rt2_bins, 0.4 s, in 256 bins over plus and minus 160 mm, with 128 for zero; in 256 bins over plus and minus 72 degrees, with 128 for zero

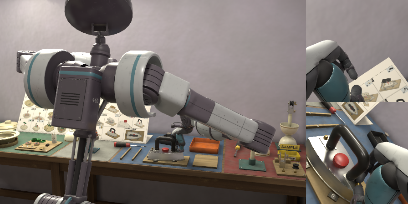R 641 -158 59, -1 -1 -100, 79 61 -1, 0, tips 24 44 134, 27 74 136, 9 54 91. L 849 246 343, 37 2 -93, -93 -4 -37, 5, tips 25 -40 134, 26 -77 136, 9 -54 92. Base. Camera -988 -625 677, 92 35 -20, 35 -93 0

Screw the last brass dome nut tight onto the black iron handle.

0 128 128 127 128 128 128 255 129 132 125 129 123 125 128 128 127 128 128 128 128 128 128 244 128 128 128 128 128 128 128 128 128 128 128 128
